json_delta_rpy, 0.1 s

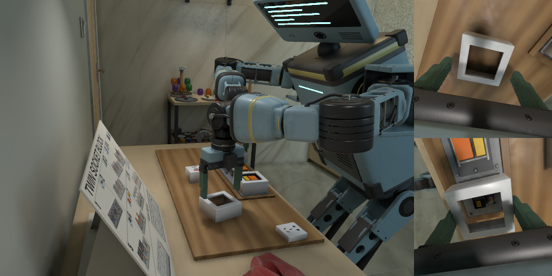R 395 -91 84, 0 0 -100, 99 11 0, 85. L 503 212 81, 0 0 -100, -92 -39 0, 98. Base. Camera 685 1006 460, -17 -95 -28, -99 16 3

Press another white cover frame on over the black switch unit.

{"right": {"position": {"x": 0.0, "y": 0.0, "z": -2.8}, "grip": 0.72}}
